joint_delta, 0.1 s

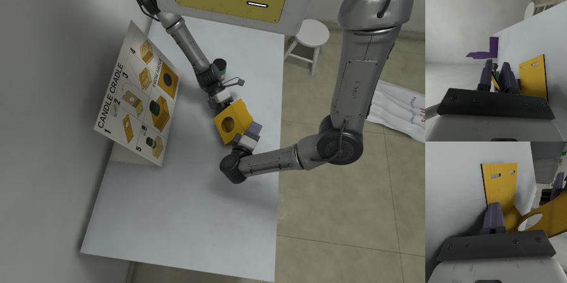R joints -36 9 -46 72 23 18 49, 6 32 15, 55 62 -56, 37 42 83, 0. L joints 26 18 -99 69 99 -104 -49, 83 130 105, -97 23 -11, 8 -12 -99, 18. Torso joints 623. Base. Camera 546 72 955, -41 -8 -91, -23 97 2

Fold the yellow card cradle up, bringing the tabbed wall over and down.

R502496507491501495497500 L499508498512482516478490 B500500500
